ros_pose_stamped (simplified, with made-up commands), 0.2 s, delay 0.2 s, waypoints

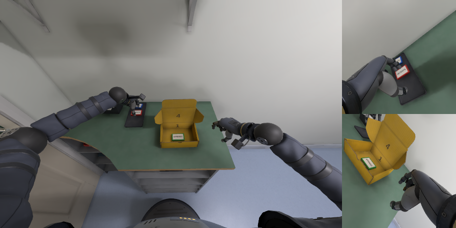R 441 -256 971, 16 7 -98, 89 41 18, 40, tips 15 9 124, 15 84 125, 7 43 74, -10 40 66, -21 39 60. L 647 199 953, -1 0 -100, -100 3 1, 59, tips 15 -10 125, 23 -84 126, 6 -84 125, -10 -40 66, -21 -39 59. Base. Head -2 47. Camera 130 -3 1462, 68 -3 -73, -4 -100 0
right_pose: {position: {x: 0.4413, y: -0.2564, z: 0.9713}, orientation: {x: 0.536, y: 0.839, z: 0.073, w: 0.049}}
right_gripper: {position: 0.0396}
right_thumb: {thumb_x: 0.0152, thumb_y: 0.0091, thumb_z: 0.1241}
right_index: {index_x: 0.0146, index_y: 0.0840, index_z: 0.1251}
right_middle: {middle_x: 0.0065, middle_y: 0.0433, middle_z: 0.0738}
right_ring: {ring_x: -0.0097, ring_y: 0.0405, ring_z: 0.0662}
right_little: {little_x: -0.0214, little_y: 0.0393, little_z: 0.0599}
left_pose: {position: {x: 0.6468, y: 0.1986, z: 0.9534}, orientation: {x: 0.698, y: -0.717, z: -0.003, w: 0.001}}
left_gripper: {position: 0.0594}
left_thumb: {thumb_x: 0.0147, thumb_y: -0.0095, thumb_z: 0.1245}
left_index: {index_x: 0.0234, index_y: -0.0838, index_z: 0.1256}
left_middle: {middle_x: 0.0059, middle_y: -0.0841, middle_z: 0.1249}
left_ring: {ring_x: -0.0102, ring_y: -0.0402, ring_z: 0.0656}
left_little: {little_x: -0.0213, little_y: -0.0390, little_z: 0.0592}
base: {forward: 0.0000, left: 0.0000, turn_left: 0.000}
head: {pan: -0.040, tilt: 0.822}

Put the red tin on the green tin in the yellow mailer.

right_pose: {position: {x: 0.4412, y: -0.2564, z: 0.9711}, orientation: {x: 0.536, y: 0.839, z: 0.073, w: 0.049}}
right_gripper: {position: 0.0402}
right_thumb: {thumb_x: 0.0152, thumb_y: 0.0092, thumb_z: 0.1242}
right_index: {index_x: 0.0146, index_y: 0.0839, index_z: 0.1251}
right_middle: {middle_x: 0.0065, middle_y: 0.0433, middle_z: 0.0739}
right_ring: {ring_x: -0.0098, ring_y: 0.0407, ring_z: 0.0660}
right_little: {little_x: -0.0217, little_y: 0.0395, little_z: 0.0594}
left_pose: {position: {x: 0.6896, y: 0.2140, z: 0.9379}, orientation: {x: 0.702, y: -0.713, z: 0.003, w: 0.000}}
left_gripper: {position: 0.0599}
left_thumb: {thumb_x: 0.0148, thumb_y: -0.0089, thumb_z: 0.1245}
left_index: {index_x: 0.0234, index_y: -0.0839, index_z: 0.1256}
left_middle: {middle_x: 0.0058, middle_y: -0.0843, middle_z: 0.1249}
left_ring: {ring_x: -0.0103, ring_y: -0.0412, ring_z: 0.0649}
left_little: {little_x: -0.0211, little_y: -0.0388, little_z: 0.0584}
base: {forward: 0.0001, left: 0.0000, turn_left: 0.000}
